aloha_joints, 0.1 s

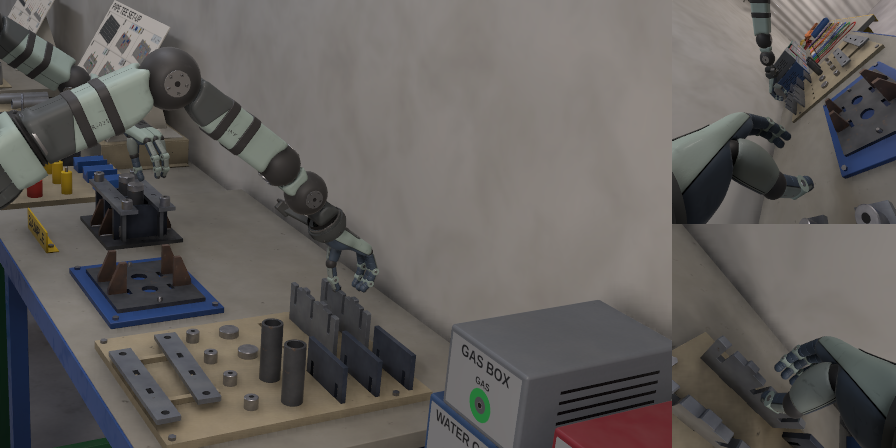R joints 121 10 -8 76 -5 -7 -2, 657 -317 954, 0 0 -100, 99 -14 0, 27, tips 12 20 104, 18 59 105, 4 59 105, -11 60 102. L joints 123 41 19 84 -28 -47 -80, 545 194 1020, 7 -34 -94, -19 92 -34, 50, tips 13 -8 104, 20 -70 105, 5 -71 106, -8 -34 55. Torso joints 762. Base. Camera -395 -1638 1645, 58 75 -33, 80 -59 7
[2.152, 0.709, 0.329, 1.457, -0.483, -0.812, -1.404, 0.62, 0.013, -0.008, 0.104, 0.020, -0.070, 0.105, 0.005, -0.071, 0.106, -0.008, -0.034, 0.055, 2.117, 0.173, -0.141, 1.328, -0.080, -0.130, -0.031, 0.33, 0.012, 0.020, 0.104, 0.018, 0.059, 0.105, 0.004, 0.059, 0.105, -0.011, 0.060, 0.102, 0.762, 0.000, 0.000, 0.000]

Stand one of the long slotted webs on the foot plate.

[2.152, 0.709, 0.329, 1.457, -0.483, -0.812, -1.404, 0.62, 0.013, -0.008, 0.104, 0.020, -0.071, 0.105, 0.005, -0.071, 0.106, -0.008, -0.034, 0.055, 2.119, 0.171, -0.141, 1.329, -0.079, -0.130, -0.030, 0.34, 0.013, 0.020, 0.104, 0.018, 0.059, 0.105, 0.004, 0.059, 0.105, -0.011, 0.059, 0.102, 0.762, 0.000, 0.000, 0.000]
